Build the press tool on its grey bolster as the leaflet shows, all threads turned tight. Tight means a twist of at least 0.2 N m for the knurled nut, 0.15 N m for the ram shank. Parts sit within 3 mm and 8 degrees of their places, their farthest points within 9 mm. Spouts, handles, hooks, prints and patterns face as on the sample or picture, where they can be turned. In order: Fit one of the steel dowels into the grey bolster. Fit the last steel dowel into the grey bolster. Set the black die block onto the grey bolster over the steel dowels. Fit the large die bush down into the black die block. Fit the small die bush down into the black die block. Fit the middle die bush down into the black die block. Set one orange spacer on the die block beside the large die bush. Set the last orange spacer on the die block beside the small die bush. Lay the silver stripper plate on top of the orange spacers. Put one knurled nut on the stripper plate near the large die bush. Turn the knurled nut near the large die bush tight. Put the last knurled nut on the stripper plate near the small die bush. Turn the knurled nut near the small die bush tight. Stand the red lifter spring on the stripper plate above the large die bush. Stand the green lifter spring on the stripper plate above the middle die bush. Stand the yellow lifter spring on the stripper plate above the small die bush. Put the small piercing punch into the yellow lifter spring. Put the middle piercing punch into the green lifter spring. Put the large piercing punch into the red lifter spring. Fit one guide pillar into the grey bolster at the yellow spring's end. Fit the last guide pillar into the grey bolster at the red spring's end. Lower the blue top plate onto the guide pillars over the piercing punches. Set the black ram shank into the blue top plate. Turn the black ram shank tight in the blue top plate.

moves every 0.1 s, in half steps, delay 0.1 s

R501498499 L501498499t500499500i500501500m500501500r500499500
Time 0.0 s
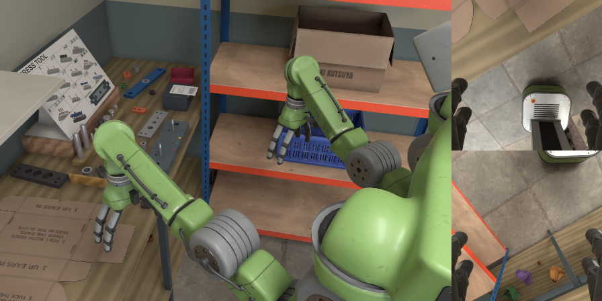C539 R552692493500600500434500424126t518426647i518574647m482574647r482426647e591656431 L447691411500600500566500575126t518574647i518426647m482426647r482574647e504646362

R493496496 L504506496500496500500t500494500i500506500m500506500r500494500
R478492494 L508518491500490500500t500488500i500512500m500512500r500488500
R457486488 L513532485500480500500t500489500i500512500m500512500r500488500
R434482481 L518546484500470500500t500491500i500511500m500511500r500489500
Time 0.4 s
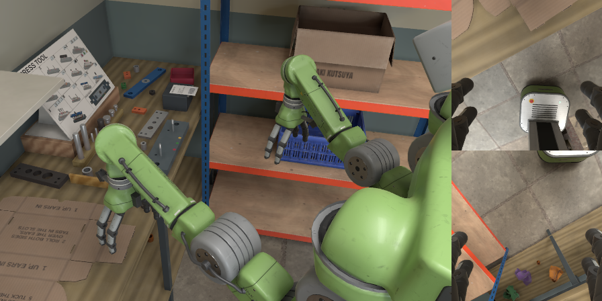C539 R549691493500600500434500425126t518426647i518574647m482574647r482426647e590655432 L448694410500600500562500579114t518565647i518435647m482435647r482565647e504648361

R420490466 L518546484500472500500t500494500i500511500m500511500r500489500
R414502452 L515536486500478500500t500495500i500511500m500511500r500489500
R419512438 L509520490500486500500t500495500i500511500m500511500r500489500
R432518426 L505508494t500493500i500511500m500511500r500489500
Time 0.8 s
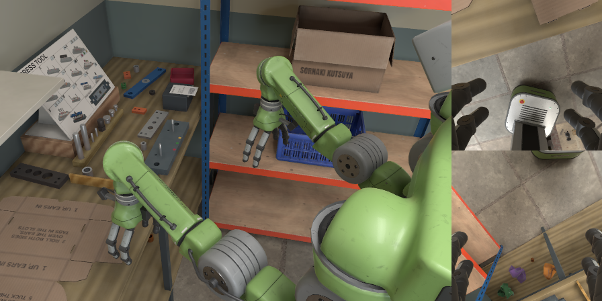C539 R530690483501600500434501425126t518426647i518574647m482574647r482426647e581653430 L451703407500600500545500589090t518556647i518450647m482450647r482550647e508657358

R450524415 Lt500492500i500511500m500511500r500489500
R465530407 Lt500491500i500512500m500512500r500488500
R480536409 Lt500491500i500512500m500512500r500488500
R490540418 Lt500491500i500512500m500512500r500488500
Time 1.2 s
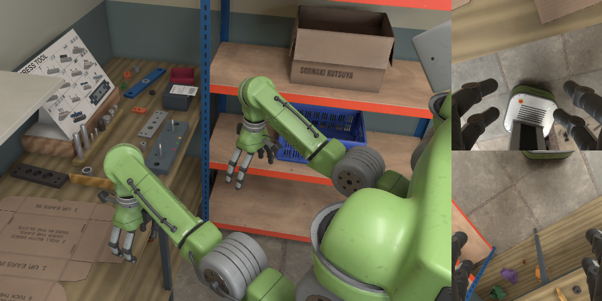C539 R521696467500600501434501425126t518426647i518574647m482574647r482426647e580656423 L451703407500600500545500589069t518547647i518462647m482462647r482538647e508657358

R497538435 Lt500492500i500512500m500512500r500488500
R500530455 Lt500490500i500513500m500513500r500487500
R502516474 Lt500488500i500513500m500513500r500487500
R502506491 Lt500488500i500506500m500506500r500494500
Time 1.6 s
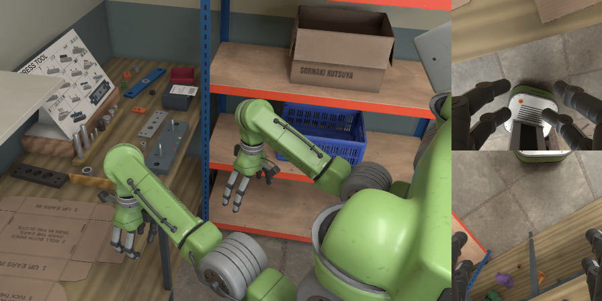C539 R520703454500600500434500425126t518426647i518574647m482574647r482426647e584662415 L451703407500600500545500589039t518533647i518478647m482478647r482522647e508657358

Lt500487500i500506500m500506500r500494500
Re492532506 Lt500487500
Re490534505 Lt500491497i500516495m500516495r500484495
Re492534506 Lt500498500i500501500m500501500r500499500
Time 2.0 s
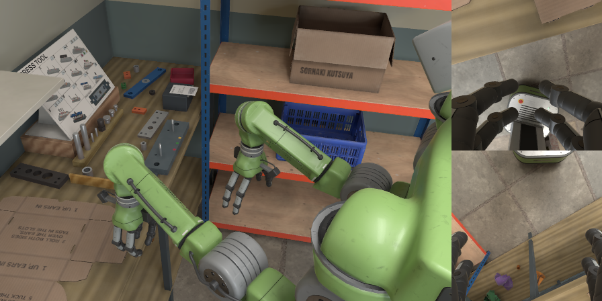C539 R520703454500600500434500425126t518426647i518574647m482574647r482426647e584662415 L451703407500600500545500589015t518517646i518486646m482486646r482514646e508657358

R503498497 Lt500499500i500498500m500498500r500502500
R504498498 L504498498
R504498498
L503498497
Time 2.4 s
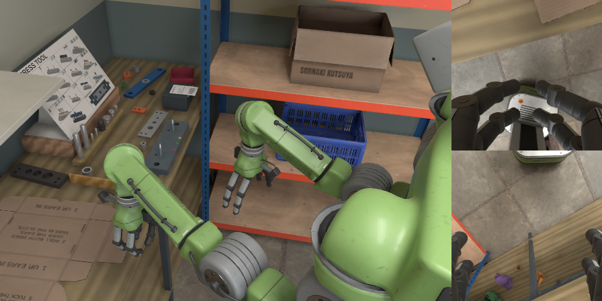C539 R521703454500600500434500425126t518426647i518574647m482574647r482426647e584662415 L452703407500600500545500589016t518516646i518484646m482484646r482516646e509657358

hold
hold
R501498499
B503499500
B507496500
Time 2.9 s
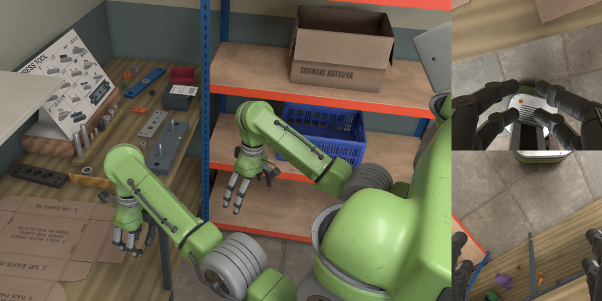C539 R521703454500600500434500425126t518426647i518574647m482574647r482426647e584662415 L452703407500600500545500589016t518516646i518484646m482484646r482516646e509657357

B513493500
B518491500
B523489501
B527486501
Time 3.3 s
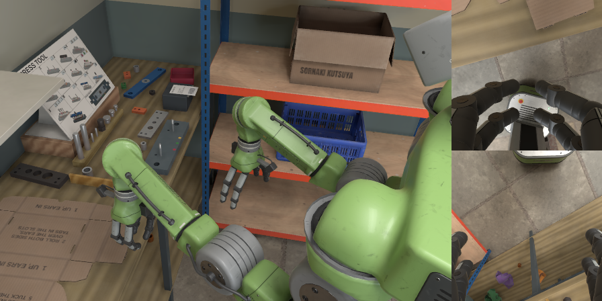C539 R518703460500600500434500424126t518426647i518574647m482574647r482426647e582662421 L449703413500600500545500589016t518516646i518484646m482484646r482516646e506657363

B532483501
B536481500
B539480501
B543478501
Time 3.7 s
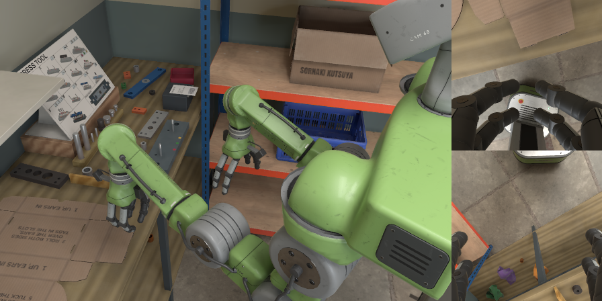C539 R512703474500600500435500424126t518426647i518574647m482574647r482426647e576662434 L443703427500600500545500589016t518516646i518484646m482484646r482516646e501657376

B546476501
B549475501
B552474501
B554472501
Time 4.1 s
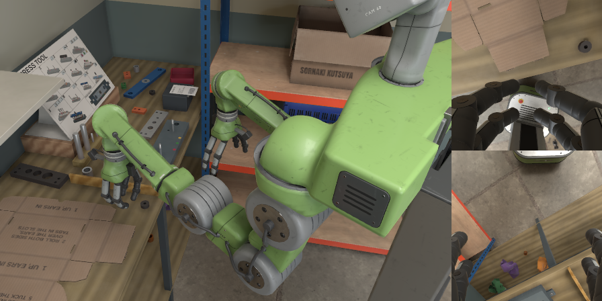C539 R502703498500600500435500424126t518426647i518574647m482574647r482426647e566662460 L433703451500600500544500590016t518516646i518484646m482484646r482516646e490657402

B556471501
B557471501
B558470501
B558470501
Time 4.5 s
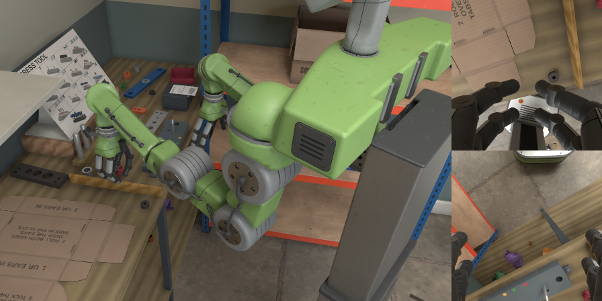C539 R493703520500600500435500424126t518426647i518574647m482574647r482426647e558662479 L424703473500600500544500590016t518516646i518484646m482484646r482516646e482657421

B558470501
B558471501
B556471501
B554472501
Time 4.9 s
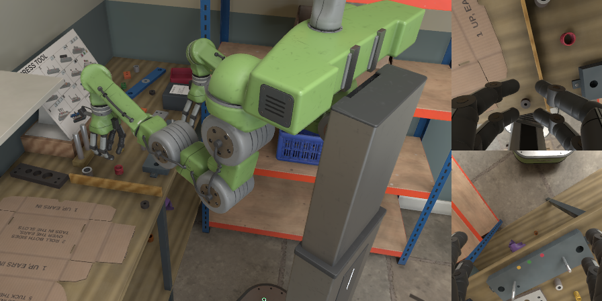C539 R480703549500600500435500424126t518426647i518574647m482574647r482426647e544662511 L412703502500600500544500590016t518516646i518484646m482484646r482516646e469657453

B553473501
B552474501
B548475501
B545477501
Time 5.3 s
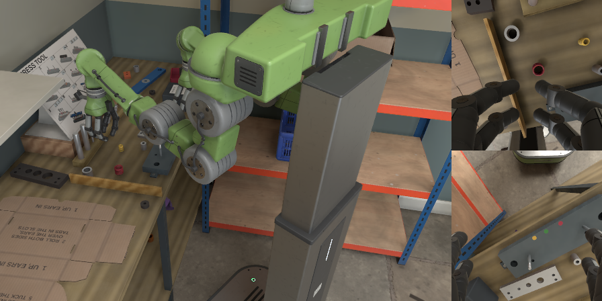C539 R472703569500600500436500424126t518426647i518574647m482574647r482426647e537662529 L403703521500600500544500590016t518516646i518484646m482484646r482516646e462657470

B542479501
B538480501
B534482501
B530485501
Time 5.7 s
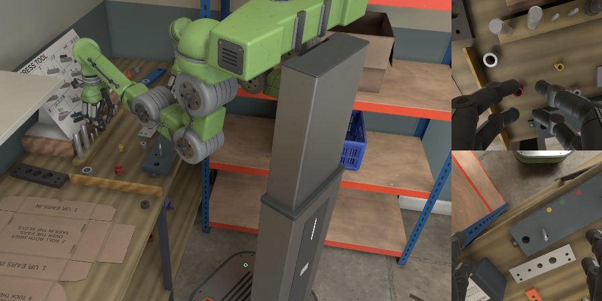C539 R463703589500600500436500423126t518426647i518574647m482574647r482426647e528662551 L395703541500600500543500590016t518516646i518484646m482484646r482516646e453657492

B525487500
B520489500
B516492500
B511495501
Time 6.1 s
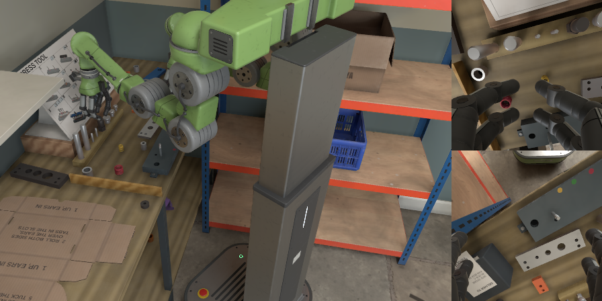C539 R459703599500600500436500423126t518426647i518574647m482574647r482426647e523662561 L391703551500600500543500590016t518516646i518484646m482484646r482516646e449657502

B506497500
hold
hold
hold
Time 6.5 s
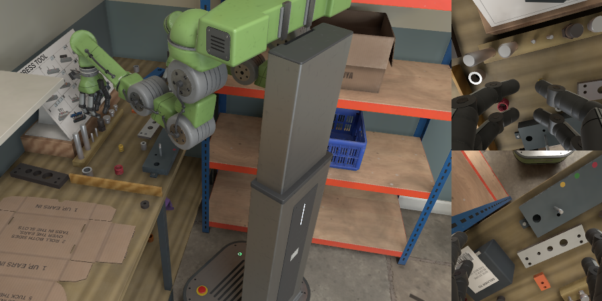C539 R458703600500600500436500423126t518426647i518574647m482574647r482426647e523662563 L390703552500600500543500590016t518516646i518484646m482484646r482516646e448657503

hold
hold
hold
L499504504499490501500
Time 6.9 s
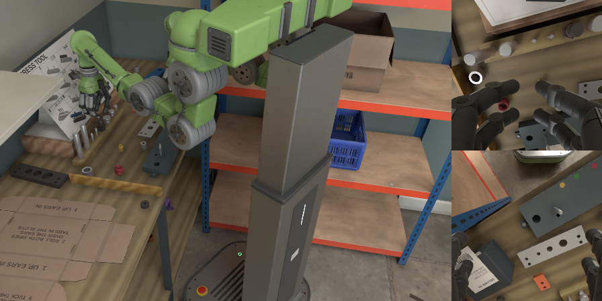C539 R458703600500600500436500423126t518426647i518574647m482574647r482426647e522662563 L390703552500600500543500590016t518516646i518484646m482484646r482516646e448657503

L495508509500478503500
L489516517500464506500
L485524525499450507500
L480528530500440508500
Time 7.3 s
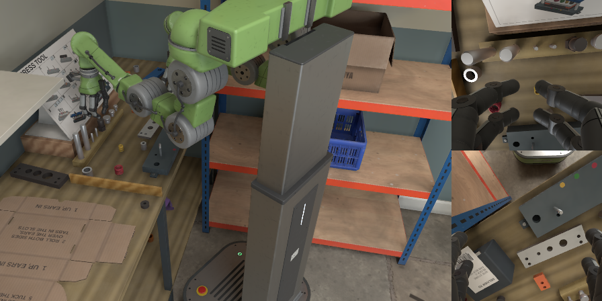C539 R458703600500600500436500423126t518426647i518574647m482574647r482426647e523662563 L387707555497600498519502598016t518516646i518484646m482484646r482516646e446660507

L478532532502436510500
L480544530502440510500
L484558526502446510500
L489566517502462507500
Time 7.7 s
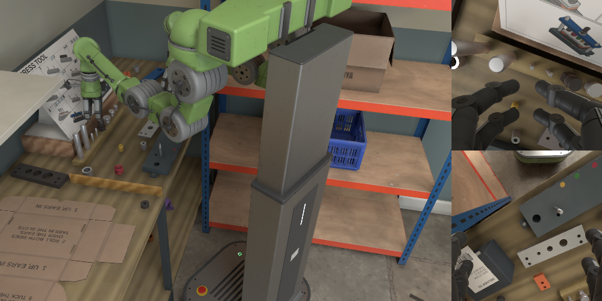C539 R458703600500600500436500423126t518426647i518574647m482574647r482426647e522662563 L383715561493600497480502598016t518516646i518484646m482484646r482516646e444664511

L496566510502480504500
L500556503503492503500
L501542499
L501522499
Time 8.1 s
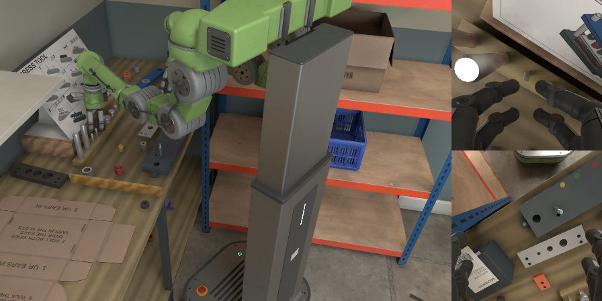C539 R458703600500600500436500423126t518426647i518574647m482574647r482426647e523662563 L382729564491600496466500594016t518516646i518484646m482484646r482516646e443671512

L501506499
hold
hold
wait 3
L501512499500498500500
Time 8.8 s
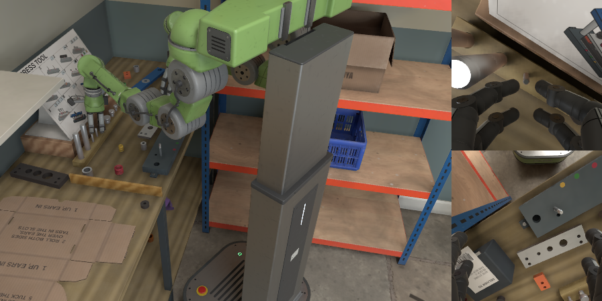C539 R458703600500600500436500423126t518426647i518574647m482574647r482426647e523662563 L381730564491600497466500594016t518516646i518484646m482484646r482516646e443672512

L500524497
L501526496
L501520499
L501512499
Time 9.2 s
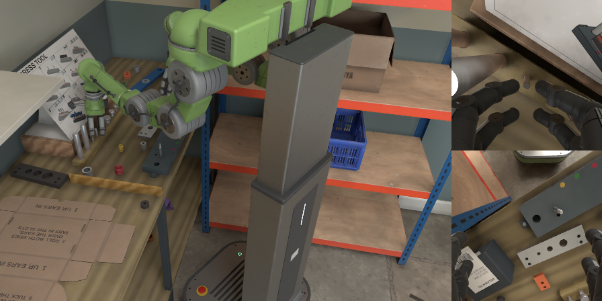C539 R458703600500600500436500423126t518426647i518574647m482574647r482426647e523662563 L381735563491600496465500594016t518516646i518484646m482484646r482516646e443674512

hold
hold
hold
L501500499t500495500i500504500m500504500r500496500
hold
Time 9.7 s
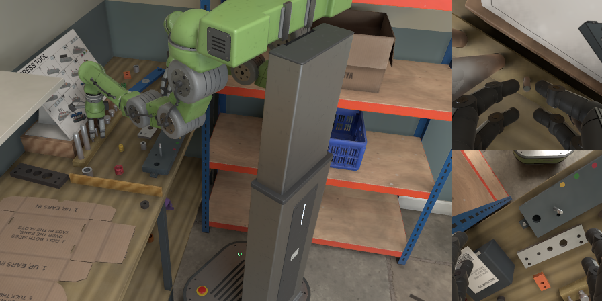C539 R458703600500600500436500423126t518426647i518574647m482574647r482426647e523662563 L381736563491600497465500594016t518516646i518484646m482484646r482516646e443674512

L501500499t500495500i500504500m500504500r500496500
Lt500495500i500505500m500505500r500495500
Lt500495500
Lt500501500i500499500m500505500r500495500
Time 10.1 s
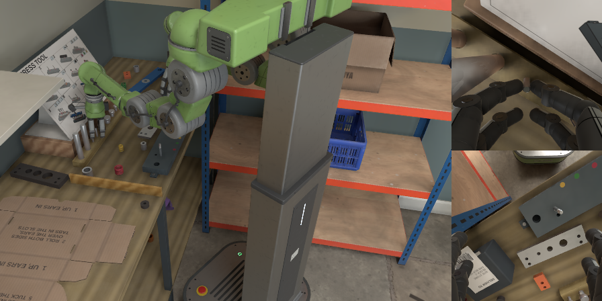C539 R458703600500600500436500423126t518426647i518574647m482574647r482426647e523662563 L381736563491600497465500594006t518510647i518488647m482490647r482510647e443674512

Lt500501499i500500499m500505500r500495500
Lm500505500r500495500
Lt500494499i500507498m500504498r500496498
Lt500490496i500513495m500510494r500490494
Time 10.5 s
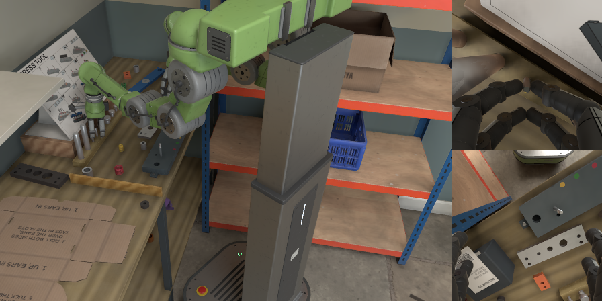C539 R458703600500600500436500423126t518426647i518574647m482574647r482426647e523662563 L381736563491600496465500594007t518511646i518488646m482493647r482507647e443674512

Lt500487494i500518492m500515491r500485491
hold
L504496498t500489495m500513493
L504486498r500487493
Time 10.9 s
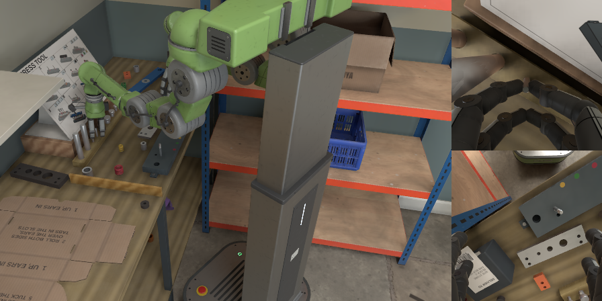C539 R458703600500600500436500423126t518426647i518574647m482574647r482426647e523662563 L381736563491600496465500594003t518508646i518489646m482495645r482505645e443674512

L501476499
L501470499
L501472499
L501482499
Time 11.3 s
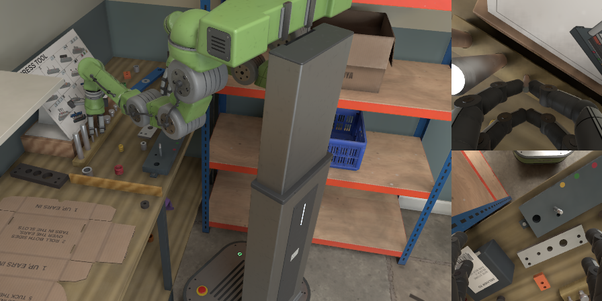C539 R458703600500600500436500423126t518426647i518574647m482574647r482426647e523662563 L381732563491600497465500594003t518508646i518489646m482495645r482505645e443673512

hold
hold
L518496495500502500500
L536492490500504500500
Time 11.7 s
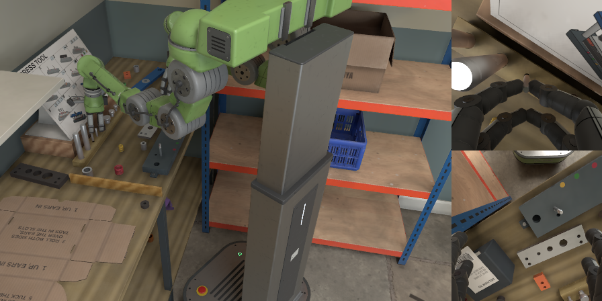C539 R458703600500600500436500423126t518426647i518574647m482574647r482426647e523662563 L381730563491600497465500594003t518508646i518489646m482495645r482505645e443672512

L560490482500506500500
L580486479500508500500
L595484474499508499500
L601482474499508499500
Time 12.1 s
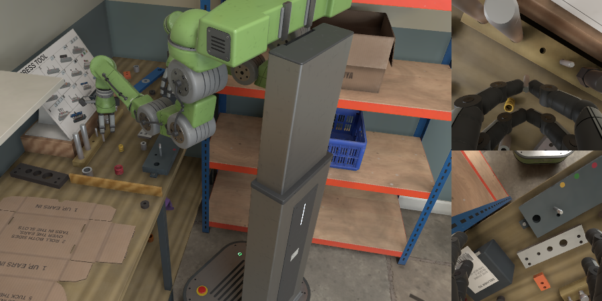C539 R458703600500600500436500423126t518426647i518574647m482574647r482426647e523662563 L398727559490599497471500596003t518508646i518489646m482495645r482505645e456678504

L604482474499510499500
L605484472499510499500
L605484472499510499500
L604482474499510499500
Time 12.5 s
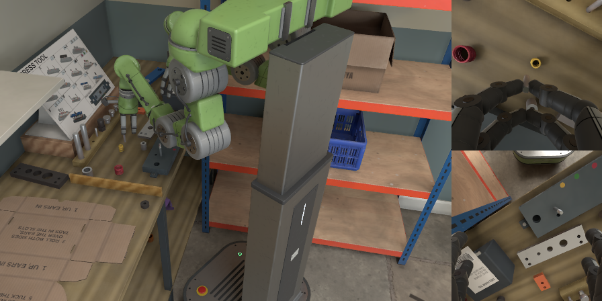C539 R458703600500600500436500423126t518426647i518574647m482574647r482426647e522662563 L417724554490599498477499597003t518508646i518489646m482495645r482505645e467681497

L604482474499510499500
L601488474499508499500
L586508476499508499500
L564530481499506499500
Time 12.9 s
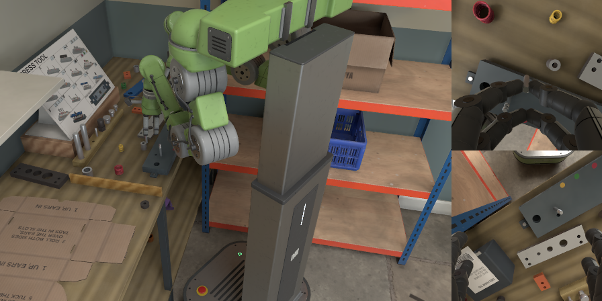C539 R458703600500600500436500423126t518426647i518574647m482574647r482426647e522662563 L440722548489599499484499599003t518508646i518489646m482495645r482505645e480682483

L536540490
L514536497500502497500
L503522500
hold
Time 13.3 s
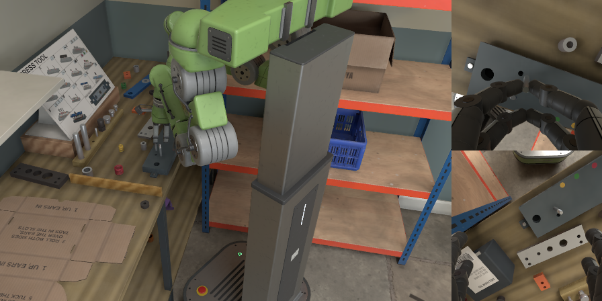C539 R458703600500600500436500423126t518426647i518574647m482574647r482426647e522662563 L445729547490600499486500599003t518508646i518489646m482495645r482505645e482686480

hold
hold
hold
hold
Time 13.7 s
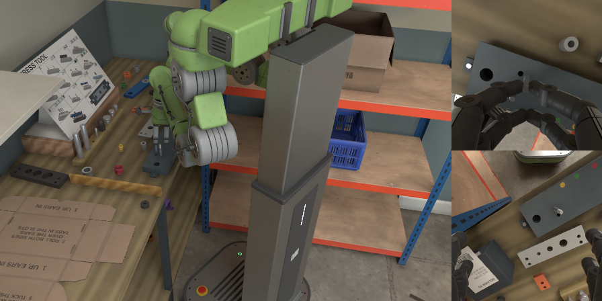C539 R458703600500600500436500423126t518426647i518574647m482574647r482426647e522662563 L445729547490600499486500599003t518508646i518489646m482495645r482505645e482686480

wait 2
L501502490497500500500
L499504483496500499500
L500504486
L500504494
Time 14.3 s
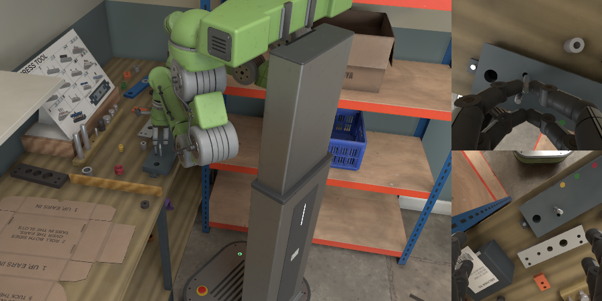C539 R458703600500600500436500423126t518426647i518574647m482574647r482426647e522662563 L444730545491600497486502599003t518508646i518489646m482495645r482505645e482686479

hold
L500502500
L501504499
L501506499
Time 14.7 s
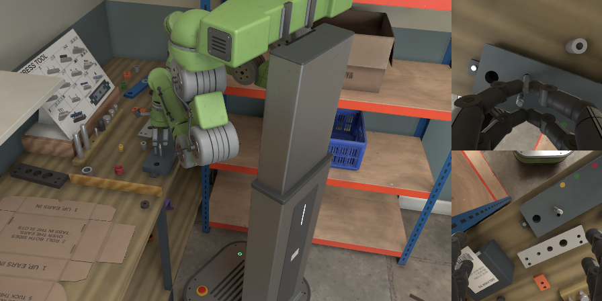C539 R458703600500600500436500423126t518426647i518574647m482574647r482426647e522662563 L444731545491600497486502599003t518508646i518489646m482495645r482505645e482686479

L501504499
L501504499
hold
hold
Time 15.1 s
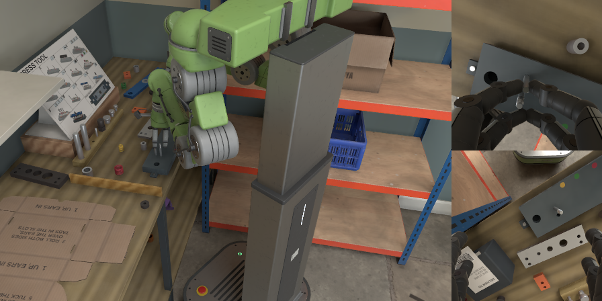C539 R458703600500600500436500423126t518426647i518574647m482574647r482426647e522662563 L444732545491600497486502599003t518508646i518489646m482495645r482505645e482686479

hold
Lt500481490i500529484m500524485r500476485
L501502499t500471482i500541470m500537472r500463472
Lt500468478i500545465m500540467r500460467
hold
Lt500469479
hold
L501504499
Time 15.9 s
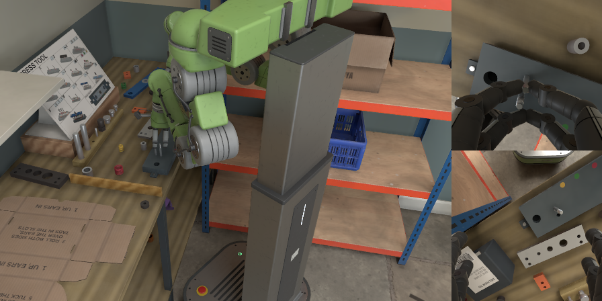C539 R458703600500600500436500423126t518426647i518574647m482574647r482426647e522662563 L444732545491600497486502599001t518507645i518490646m482495644r482505644e482687479

L501508499
L501510499
L500510497
hold
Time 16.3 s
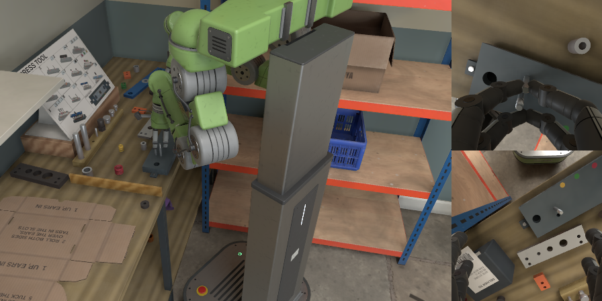C539 R458703600500600500436500423126t518426647i518574647m482574647r482426647e522662563 L444733545491600497486502599001t518507645i518490646m482495644r482505644e482687479

hold
hold
L503512497
L504520498
